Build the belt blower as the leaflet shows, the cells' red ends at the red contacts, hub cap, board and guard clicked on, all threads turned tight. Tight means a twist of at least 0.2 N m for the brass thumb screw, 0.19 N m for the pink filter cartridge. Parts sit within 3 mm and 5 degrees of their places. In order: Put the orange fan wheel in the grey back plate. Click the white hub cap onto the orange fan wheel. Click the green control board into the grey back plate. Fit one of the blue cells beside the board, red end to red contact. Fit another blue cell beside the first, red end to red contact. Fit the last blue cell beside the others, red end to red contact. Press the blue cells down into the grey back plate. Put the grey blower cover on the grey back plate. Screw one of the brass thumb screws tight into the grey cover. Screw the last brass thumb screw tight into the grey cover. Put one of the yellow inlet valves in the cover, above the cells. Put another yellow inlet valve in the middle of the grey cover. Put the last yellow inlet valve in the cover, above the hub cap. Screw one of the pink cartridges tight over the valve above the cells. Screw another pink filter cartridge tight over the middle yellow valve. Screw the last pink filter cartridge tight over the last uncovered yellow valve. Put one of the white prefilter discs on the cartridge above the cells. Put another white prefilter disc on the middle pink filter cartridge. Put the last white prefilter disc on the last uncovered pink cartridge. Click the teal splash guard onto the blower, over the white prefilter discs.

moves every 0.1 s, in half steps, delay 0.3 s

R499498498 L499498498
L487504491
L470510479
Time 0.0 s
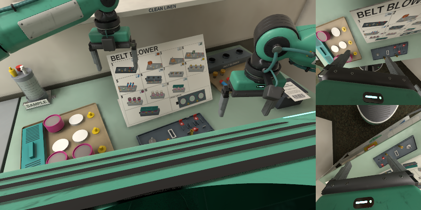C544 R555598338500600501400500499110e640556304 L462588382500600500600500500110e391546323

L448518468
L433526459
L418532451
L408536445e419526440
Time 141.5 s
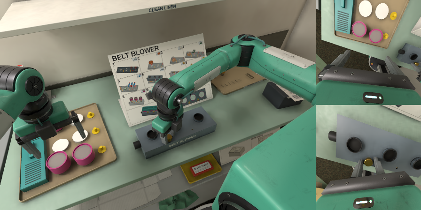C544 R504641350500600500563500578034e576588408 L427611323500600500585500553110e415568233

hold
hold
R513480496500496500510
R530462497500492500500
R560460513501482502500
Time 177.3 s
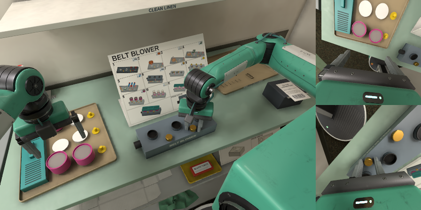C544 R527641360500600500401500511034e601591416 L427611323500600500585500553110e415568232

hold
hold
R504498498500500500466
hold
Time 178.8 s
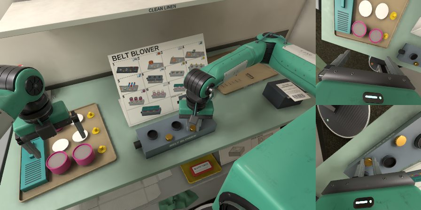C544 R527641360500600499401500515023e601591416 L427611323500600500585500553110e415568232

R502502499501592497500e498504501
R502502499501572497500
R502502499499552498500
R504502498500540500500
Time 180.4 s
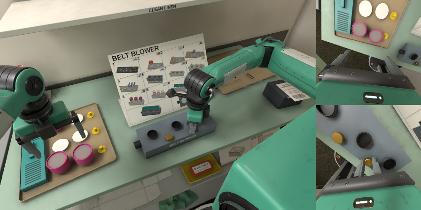C544 R527642360499600500525500597023e601595415 L427611323500600500585500553110e415568232

R504502498500538500500
R504502498499538498500
R504502498499540498500
R504502498500540500500
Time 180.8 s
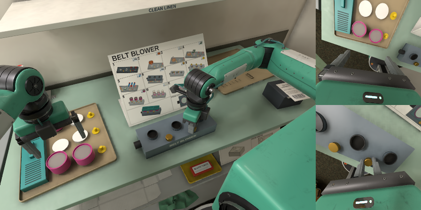C544 R527642360500600500551500586023e601596415 L427611323500600500585500553110e415568232

R502498499500500500500
hold
hold
hold
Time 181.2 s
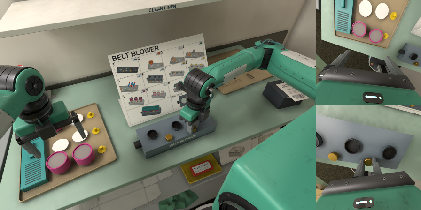C544 R527642360500600500571500571023e601597415 L427611323500600500585500553110e415568232

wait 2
R504502498
R504504498500500500500
R502504499500510500500
R502506499500522500500
R502506499500530500500
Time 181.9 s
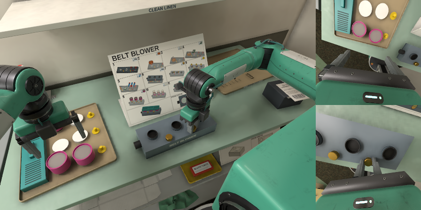C544 R527642360500600500569500573023e601597415 L427611323500600500585500553110e415568232

R504504498500530500500
R504504498500520500500
hold
hold
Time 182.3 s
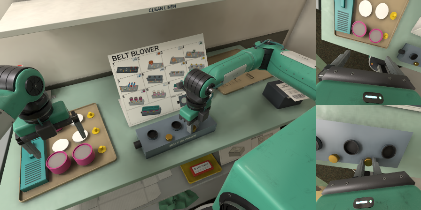C544 R527642360500600500577500564023e601597415 L427611323500600500585500553110e415568232

R504502498498502501511
R504498498
R504498498500502500500
hold
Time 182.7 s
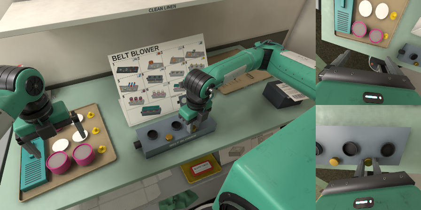C544 R527642360500600500581500558023e601598415 L427611323500600500585500553110e415568232

hold
hold
hold
R506478504 L510514511500508500460
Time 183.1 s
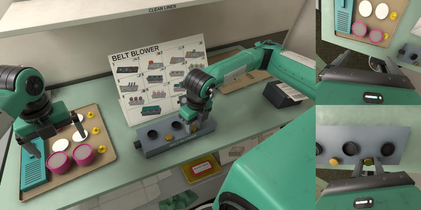C544 R527641360500600500582500557034e601598415 L427611323500600500585500553110e415568232

R512456512 L517530525500518500460
R532452533 L523546538500534500460
R556462555 L527554545501550502460
R576472574 L532562551501566502464
R585476583 L534566555500574500500e493510563
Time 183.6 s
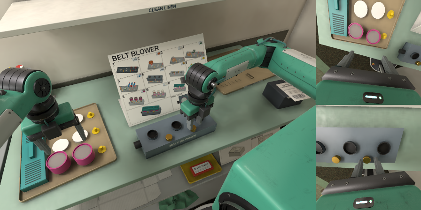C544 R528637361500600500582500557034e602595415 L428614326500600500588500547086e414569235

R587480586 L533566553500572500500e496506564
R588484588 L529562550500564500500
R590488587 L526552543501548502500
R590488587 L521540534503534501500
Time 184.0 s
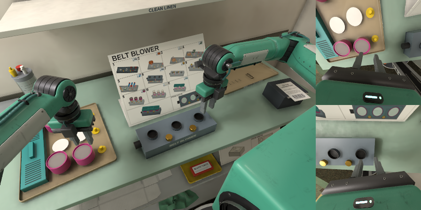C544 R544630378499600500582501557034e623591417 L435629338500600499600500498034e413571246

R590490587e609486464 L512522519502518499500
R587492586e597484461 L504506504
R582494580
R575494570
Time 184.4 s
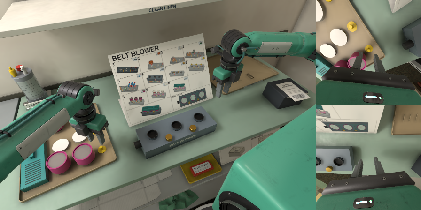C544 R563628396500600500582501557034e650589412 L439640346500600500594500467034e413573258

R560496559
R547496546
R526498525
hold
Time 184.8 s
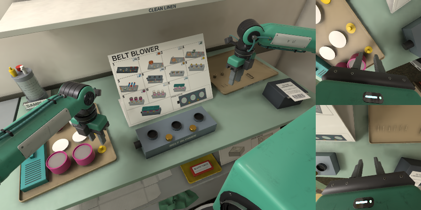C544 R579627413500600500582501557034e669587404 L440640346500600500594500466034e413573259

hold
hold
hold
hold
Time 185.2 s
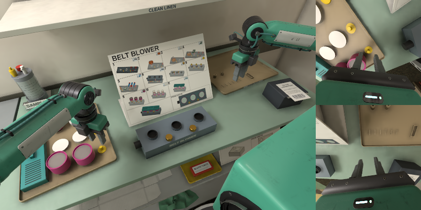C544 R584627418500600500582500557034e674586401 L440640347500600500594500466034e413573259

R498498496
hold
hold
hold
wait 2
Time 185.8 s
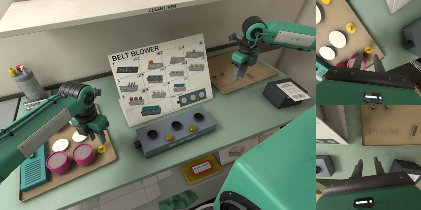C544 R583627417500600500582500557034e673586401 L440640347500600500594500466034e413573259

hold
L501512497
L500528496
L502538495
L502538495
L501532497
L502524499
